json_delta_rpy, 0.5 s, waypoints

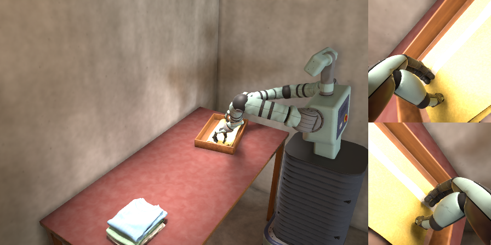R 606 -61 54, -3 0 -100, 98 22 -3, 30, tips 12 18 104, 17 61 105, 3 60 105. L 562 156 31, -1 0 -100, -98 -18 1, 30, tips 13 -18 104, 18 -61 104, 4 -61 105. Base. Camera -267 1670 1151, 51 -70 -50, -81 -58 -2

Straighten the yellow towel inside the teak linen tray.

{"right": {"position": {"x": 27.1, "y": -3.1, "z": 1.0}, "grip": 0.59, "thumb": {"thumb_x": 0.0, "thumb_y": -8.0, "thumb_z": 0.0}, "index": {"index_x": 0.0, "index_y": 9.0, "index_z": 0.0}, "middle": {"middle_x": 0.0, "middle_y": 9.0, "middle_z": 0.0}}, "left": {"position": {"x": -0.1, "y": 0.4, "z": -0.8}, "rotation": {"roll": 0.0, "pitch": 0.1, "yaw": 0.0}, "grip": 0.17, "thumb": {"thumb_x": 1.2, "thumb_y": -10.2, "thumb_z": -2.0}, "index": {"index_x": 0.0, "index_y": 7.0, "index_z": -0.9}, "middle": {"middle_x": 0.0, "middle_y": 4.1, "middle_z": -1.2}}, "base": {"forward": 0.2, "left": -0.8, "turn_left": 0.0}}
